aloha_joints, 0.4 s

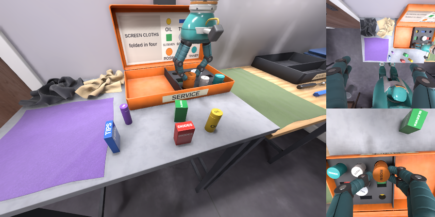R joints 97 56 -99 94 -81 66 143, 489 -193 77, 1 1 -100, -3 100 0, 30, tips 0 -24 145, 12 24 146, -12 23 147. L joints 126 49 -75 61 -66 115 -44, 483 147 470, 0 0 -100, 0 -100 0, 126, tips 0 75 145, 12 -74 147, -12 -74 147. Torso joints 484. Base. Head -15 42. Camera 189 -22 227, 72 -19 -67, -26 -97 0
[2.193, 0.850, -1.313, 1.068, -1.144, 2.014, -0.766, 1.00, 0.000, 0.075, 0.145, 0.012, -0.074, 0.147, -0.012, -0.074, 0.147, 1.698, 0.986, -1.727, 1.641, -1.412, 1.159, 2.489, 0.24, 0.000, -0.024, 0.145, 0.012, 0.024, 0.146, -0.012, 0.023, 0.147, 0.484, 0.000, 0.000, 0.000, -0.262, 0.734]

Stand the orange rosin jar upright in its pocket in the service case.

[2.193, 0.850, -1.313, 1.069, -1.144, 2.014, -0.766, 1.00, 0.000, 0.075, 0.145, 0.012, -0.074, 0.147, -0.012, -0.074, 0.147, 1.689, 0.978, -1.729, 1.629, -1.416, 1.153, 2.484, 0.13, 0.000, -0.015, 0.143, 0.012, 0.019, 0.145, -0.012, 0.015, 0.145, 0.484, 0.000, 0.000, 0.000, -0.262, 0.734]
